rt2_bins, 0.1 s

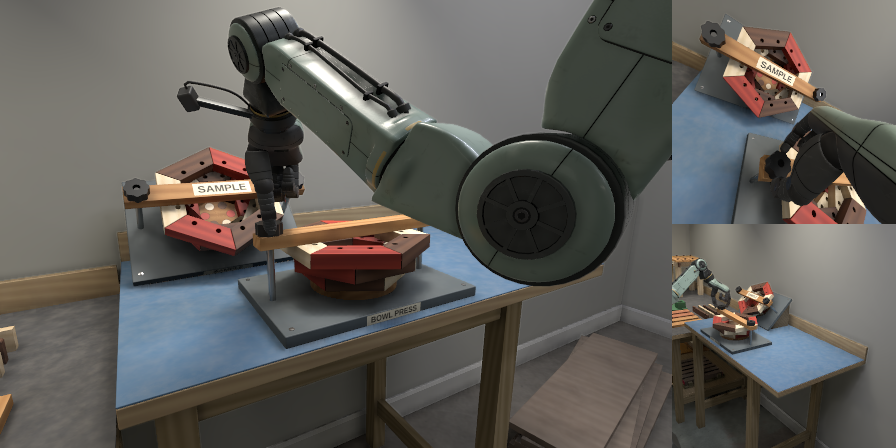R 444 458 159, 0 0 -100, 97 25 0, 27, tips 15 24 148, 22 88 150, 8 54 77, -14 52 68. Base. Camera -120 251 281, 96 17 -22, 17 -99 -1

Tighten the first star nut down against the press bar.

0 126 127 138 128 128 128 169 128 128 128 127 129 128 128 128 128 128 128 129 128 128 128
